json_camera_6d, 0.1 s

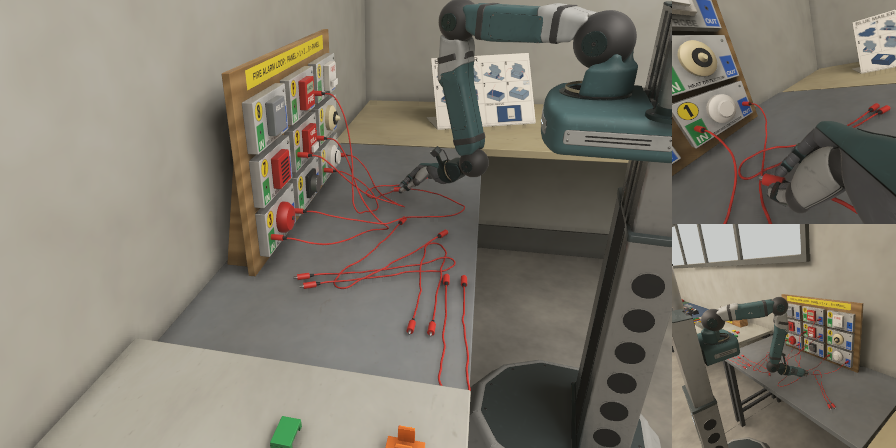R 195 -107 1532, -79 55 28, 3 -42 91, 1, tips 15 35 124, 16 59 126, 6 44 65. Base. Camera 1442, -4 -89 -45
{"arm": {"position": [0.195, -0.107, 1.532], "rotation": [-0.614, -0.723, -0.317, 0.029, -0.422, 0.906], "gripper": 0.001, "thumb": [0.015, 0.035, 0.124], "index": [0.016, 0.059, 0.126], "middle": [0.006, 0.044, 0.065]}, "base": [0.000, 0.000, 0.000]}

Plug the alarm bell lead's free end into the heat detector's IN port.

{"arm": {"position": [0.186, -0.144, 1.518], "rotation": [-0.604, -0.750, -0.270, 0.053, -0.375, 0.925], "gripper": 0.000, "thumb": [0.017, 0.041, 0.123], "index": [0.017, 0.052, 0.124], "middle": [0.006, 0.045, 0.064]}, "base": [0.000, 0.000, 0.000]}
